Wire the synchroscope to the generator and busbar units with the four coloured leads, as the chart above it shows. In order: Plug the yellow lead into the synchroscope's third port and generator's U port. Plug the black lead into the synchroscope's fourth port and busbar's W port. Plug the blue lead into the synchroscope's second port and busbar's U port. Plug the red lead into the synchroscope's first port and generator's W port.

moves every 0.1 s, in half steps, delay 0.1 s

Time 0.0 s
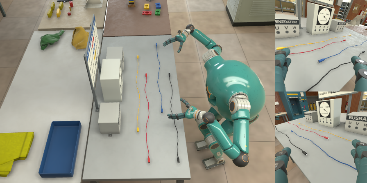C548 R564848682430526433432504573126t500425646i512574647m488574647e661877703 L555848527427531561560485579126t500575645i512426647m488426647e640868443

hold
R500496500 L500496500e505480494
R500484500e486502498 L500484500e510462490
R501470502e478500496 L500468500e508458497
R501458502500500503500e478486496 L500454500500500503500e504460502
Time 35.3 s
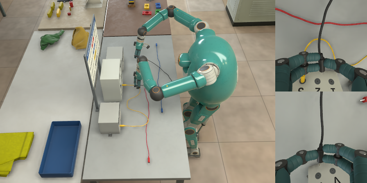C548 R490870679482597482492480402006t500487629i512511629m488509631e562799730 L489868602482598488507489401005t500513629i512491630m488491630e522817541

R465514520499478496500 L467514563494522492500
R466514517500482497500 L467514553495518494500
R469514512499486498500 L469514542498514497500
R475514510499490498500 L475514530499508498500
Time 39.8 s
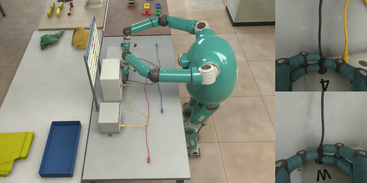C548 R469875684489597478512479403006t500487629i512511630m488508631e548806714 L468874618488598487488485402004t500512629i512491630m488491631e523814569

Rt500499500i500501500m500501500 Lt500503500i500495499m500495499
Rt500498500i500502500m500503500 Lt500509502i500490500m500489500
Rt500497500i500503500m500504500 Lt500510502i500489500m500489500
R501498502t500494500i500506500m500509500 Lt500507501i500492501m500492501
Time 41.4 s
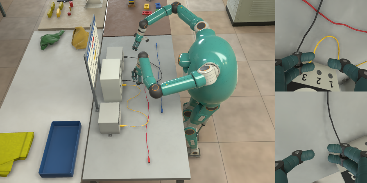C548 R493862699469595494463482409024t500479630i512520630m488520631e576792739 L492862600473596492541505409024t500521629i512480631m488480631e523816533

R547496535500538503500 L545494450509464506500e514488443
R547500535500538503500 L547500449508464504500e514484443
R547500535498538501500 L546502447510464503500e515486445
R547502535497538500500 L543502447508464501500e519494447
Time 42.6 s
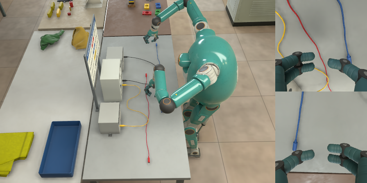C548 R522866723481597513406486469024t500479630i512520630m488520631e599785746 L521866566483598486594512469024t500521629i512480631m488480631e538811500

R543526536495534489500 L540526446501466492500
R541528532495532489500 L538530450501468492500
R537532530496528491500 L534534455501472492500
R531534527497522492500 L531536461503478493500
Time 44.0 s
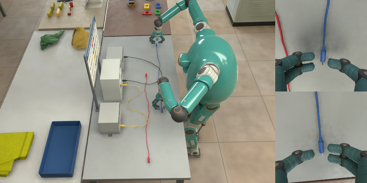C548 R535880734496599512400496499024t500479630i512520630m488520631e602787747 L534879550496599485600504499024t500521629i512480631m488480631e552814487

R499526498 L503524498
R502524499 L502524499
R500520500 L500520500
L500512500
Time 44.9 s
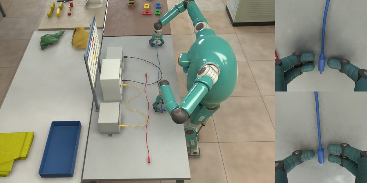C548 R535885733495599512400496498022t500480629i512519630m488519631e600790747 L534884550495599485600505500022t500520629i512481629m488481631e553817487

R501504502t500504501i500496501m500495500 L498504501m500505500
Rt500503500i500496501m500495500 Lt500497501i500504501m500505500
Rt500503500i500496501m500495500 L500504500t500498501i500504501m500505500
Rt500503500i500496501m500494500 Lt500498501m500505500
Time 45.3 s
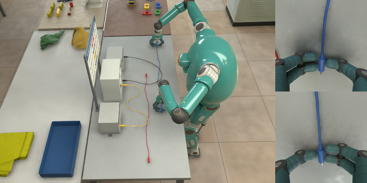C548 R535885734495599512400495498012t500485629i512514630m488513631e600790747 L534884550495599485600505500012t500516629i512486629m488487631e553817487

R500504500t500503500i500496500m500494499 Lt500497501i500504501m500505500
Rt500498500i500496501m500500499 Lt500502501i500504501m500499500
Rt500502499i500499500m500497498 Lt500501500i500499501m500501499
Rt500509495i500494497m500492495 Lt500495497i500503499m500506497
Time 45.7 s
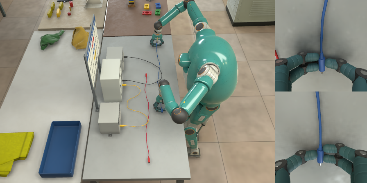C548 R535885734495599512400495498009t500485629i512511630m488511631e600790747 L534884550495599485600505500009t500516629i512489630m488489631e553817487

Rt500515490i500490494m500487492 Lt500488493i500507496m500511494
Rt500516490i500489494m500486492 Lt500484490i500511494m500514492
Ri500488494 Lt500485491
Rt500515491m500486493 Lt500485491i500512495
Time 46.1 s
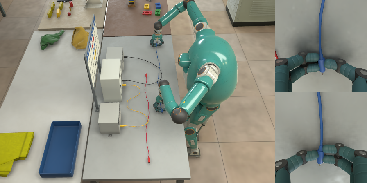C548 R535886734495599512400495498005t500487628i512510629m488509630e600790747 L534885550495599485600505500005t500513628i512490628m488491630e553817487

Lm500513493
hold
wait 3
R500496500 L500496500
R502488499 L500490500
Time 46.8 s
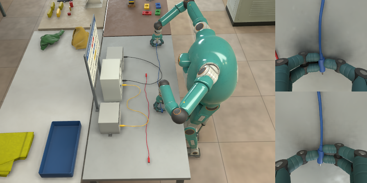C548 R535886734495599512400496498005t500487628i512510629m488509630e600790747 L534885550495599485600505500005t500513628i512490629m488491630e553817487

R499478496t500514491i500489494m500487493 L501478504t500486491i500511494
R501470494t500510494i500492496m500490495 L502470506t500490494i500508496m500510495
R501472494 L500472507
R498478494 L499478506
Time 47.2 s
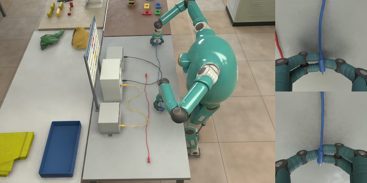C548 R535881733495599512400495498005t500487629i512510630m488509631e602788747 L534880551495599485600505500005t500513629i512490630m488491630e551815487

R499488496 L500488503i500508495
hold
hold
hold
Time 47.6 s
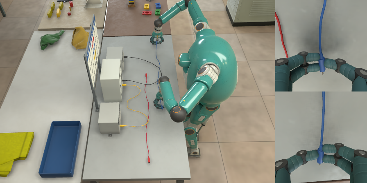C548 R535878732495599512400496498005t500487629i512510630m488509631e602787747 L534877552495599485600505500005t500513629i512490630m488491630e551814488

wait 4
R489496495500498500500e488494497 L491496504500502500500
R476490488500496500500e480498497 L477490509500504500500
R461482476501490504500 L462484515502510503500
R453482465501484504500 L452482522504516505500
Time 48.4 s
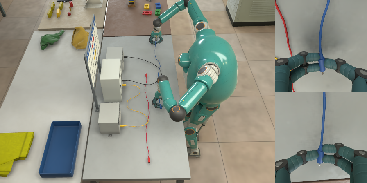C548 R531877729494599512400495494005t500487629i512510630m488509631e599787747 L530876553494599486600506496005t500513629i512490630m488491630e549814489

R446474455504476509500 L445474527503524510500
R450480447505468511500 L448478530504532512500e481486518
R453482445504466512500 L453482531504536512500
R459484446502466513500 L459484529504536512500
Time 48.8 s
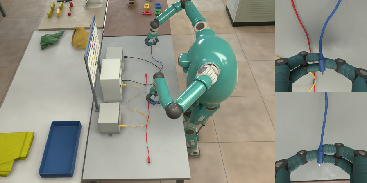C548 R519871719483598513405487473005t500487629i512510630m488509631e592788745 L518871560483598491596514475005t500513629i512490630m488491630e545811493

R464490447503464510500 L465488530504536512500
R464488447503464510500 L466488532504536512500
R467490447503466510500 L469490532503536510500
R470494448503466508500 L471492531503534510500
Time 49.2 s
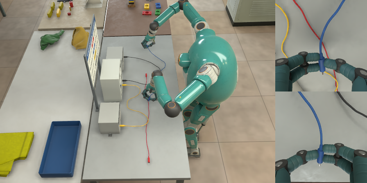C548 R512869707473596509416481449005t500487629i512510630m488509631e587790744 L510868567474597499584522451005t500513629i512490630m488491630e542811495

R471494449502464506500 L472494530504536509500
R471496447501464504500e469502488 L472494530503536508500
R471496447500464503500i500491495 L472494530502536506500
R473498448501464502500 L472496530502536506500
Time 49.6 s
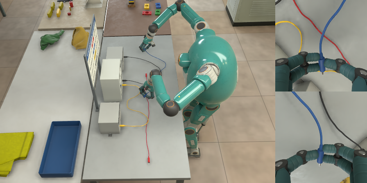C548 R506868695468595501434479428005t500487629i512510630m488509631e580791741 L504867573470595508567527431005t500513629i512490630m488491630e541811497

R471498449500464500500 L472498530502536506500
R471500449499464498500 L472500530501538504500
R471500449499464498500 L472502530501538504500
R470502448500464497500 L471502528500538503500
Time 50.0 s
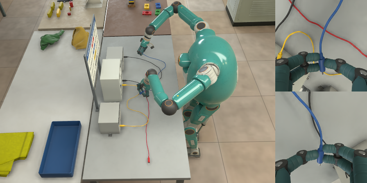C548 R500868684469595493455479413005t500487629i512510630m488509631e573793737 L498867580470594517544530415005t500513629i512490630m488491630e539812499

R470504448499464496500 L471504528501538502500
R468504449498464494500 L469504529501536502500
R467506450500464493500 L469506529500536500500
R465508451499464491500 L467508529502538499500
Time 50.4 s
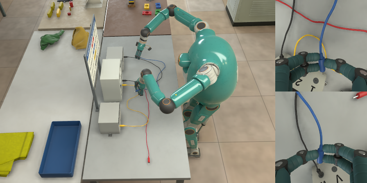C548 R493869672476596485480480404005t500487629i512510630m488509631e563797731 L492868587476594525519530406005t500513629i512490630m488491630e535813504

R463512452499464491500 L461512528502538499500
R459514453498464494500e449516450 L458516528502536499500
R456518460498470494500 L459518525502530499500
R457520467499476496500 L460520519500526500500
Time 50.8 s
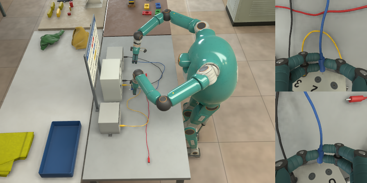C548 R485872662486597479503479402005t500487629i512510630m488509631e552801720 L483871593485594531495531405005t500513629i512490630m488491630e531815511

R464518477499484498500 L466518515500518500500
R473514487500490500500 L474514509500510500500
R486508495 L487508502
hold
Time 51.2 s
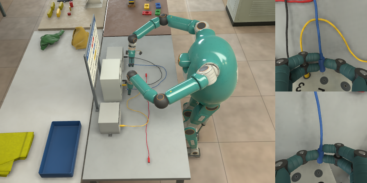C548 R479875659489597478511479403005t500487629i512510630m488509631e547804714 L477874595488594533486531406005t500513629i512490630m488491630e529817516

L500500500
hold
R498500501 L497500500i500509494m500509495
R490500503500498500500 L490502500500498500500
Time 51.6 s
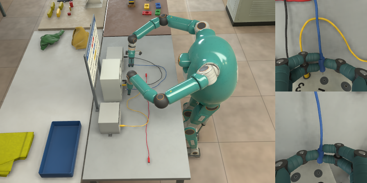C548 R479875659489597478511479403005t500487629i512510630m488509631e547804714 L477874595488594532486531406005t500513629i512490629m488491630e529817516

R480502502 L480504500
R475502503500498500500 L477504499
R477502502 L477502499
R478500501500498500500 L481500501
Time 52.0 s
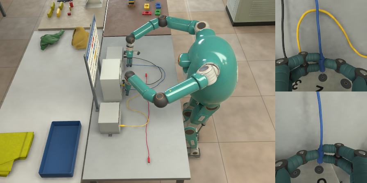C548 R474875659489597478513479403005t500487629i512510630m488509631e545805710 L473875595487594532487531406005t500513629i512490629m488491630e528818519

R483500500i500491494m500491496 L484500502
R486500501 L486500501
R488500501 L487500499
R492500499t500511493i500490493m500490494 Lt500489494m500510495
